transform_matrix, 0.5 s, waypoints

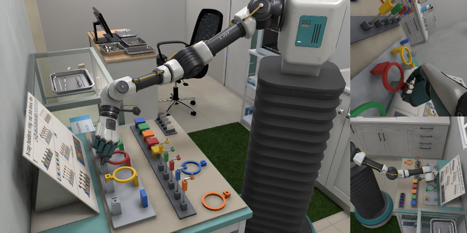R 536 -615 84, 33 -34 -88, 76 65 4, 15, tips 15 25 125, 15 68 126, 6 43 73, -10 40 65, -21 38 58. Base. Camera 1239 -127 686, -84 -27 -48, -30 95 -1
matrix: -0.559 0.759 0.333 0.536 0.680 0.650 -0.340 -0.615 -0.474 0.036 -0.880 0.084; gripper: 0.015; thumb: 0.015 0.025 0.125; index: 0.015 0.068 0.126; middle: 0.006 0.043 0.073; ring: -0.010 0.040 0.065; little: -0.021 0.038 0.058
base: 0.000 0.000 0.000

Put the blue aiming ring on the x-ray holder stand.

matrix: -0.524 0.792 0.314 0.530 0.713 0.609 -0.347 -0.610 -0.466 0.041 -0.884 0.106; gripper: 0.035; thumb: 0.015 0.008 0.125; index: 0.015 0.085 0.126; middle: 0.006 0.043 0.074; ring: -0.010 0.040 0.066; little: -0.021 0.039 0.059
